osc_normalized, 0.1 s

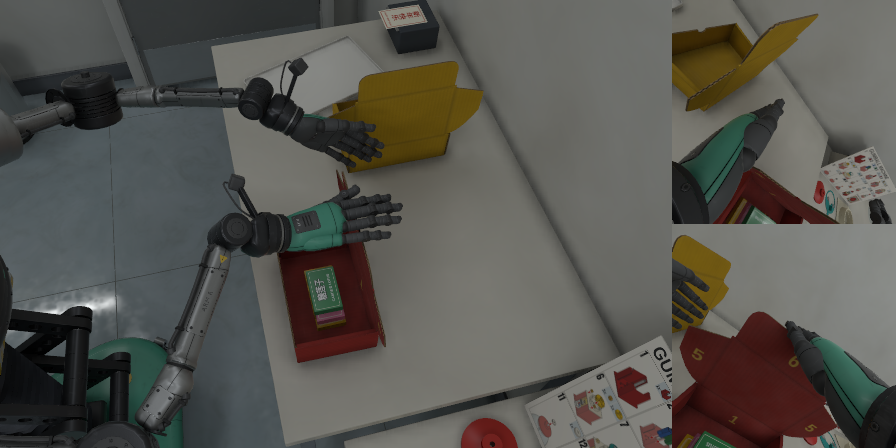R 685 35 1009, 48 6 -88, 87 10 48, 27, tips 55 106 71, 27 144 97, 4 153 102, -18 145 97, -40 123 85. L 738 195 998, 45 -87 -22, -70 -49 52, 27, tips 55 -104 74, 26 -141 100, 4 -150 106, -18 -144 98, -40 -120 88. Base. Camera 576 -465 1842, 10 53 -84, 98 -18 0

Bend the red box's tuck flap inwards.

[-0.055, -0.001, -0.032, 0.000, 0.000, 0.000, 0.38, 0.005, 0.005, -0.008, 0.000, 0.000, 0.000, 0.000, 0.000, 0.000, 0.000, 0.000, 0.000, 0.000, 0.000, 0.000, 0.000, 0.000, 0.000, 0.000, 0.000, 0.000, 0.43, 0.000, 0.000, 0.000, 0.000, 0.000, 0.000, 0.000, 0.000, 0.000, 0.000, 0.000, 0.000, 0.000, 0.000, 0.000, 0.000, 0.000, 0.000]
